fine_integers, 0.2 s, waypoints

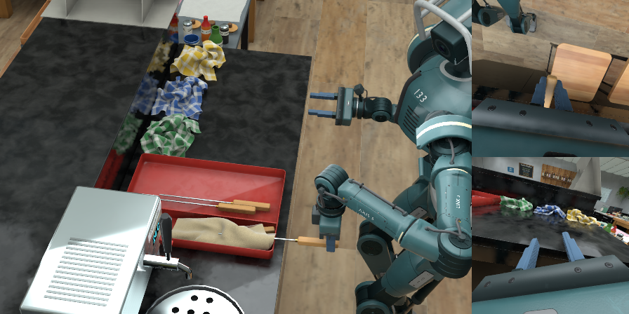R 393 -189 32, 100 1 -2, 2 -91 42, 47. L 306 396 62, -9 0 -100, 3 100 -1, 17. Base. Camera 372 1545 1359, 11 -73 -67, -99 -16 1
39303,-18863,3178,20016,4490,19722,4709,30635,39601,6183,-400,-30468,95,1732,0,0,0

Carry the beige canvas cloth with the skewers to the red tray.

39315,-18864,3148,20041,4493,19695,4709,29504,39640,6283,-398,-30466,98,1274,1,-13,-1
